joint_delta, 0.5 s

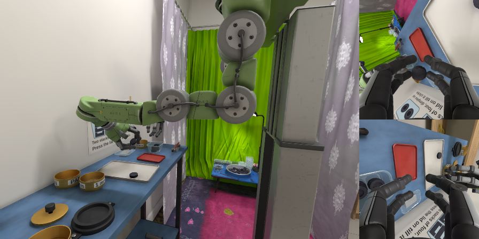R joints 15 -21 84 38 98 -139 -40, 482 -129 127, 0 68 -73, -1 73 68, 24, tips 18 -20 146, 18 20 146, -18 20 146, -18 -20 146. L joints 2 0 75 17 98 -135 -70, 500 35 116, -23 -72 -65, 49 49 -72, 12, tips 18 16 146, 18 -12 144, -18 -22 147, -18 22 147. Torso joints 698. Base. Camera 99 698 338, 27 -95 -15, -96 -28 3

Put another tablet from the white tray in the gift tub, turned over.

R534515436416758538433501t500500500i500500500m500499500r500500500 L562360552488730549580499i500500500m500509498r500491498 T498 B500500500
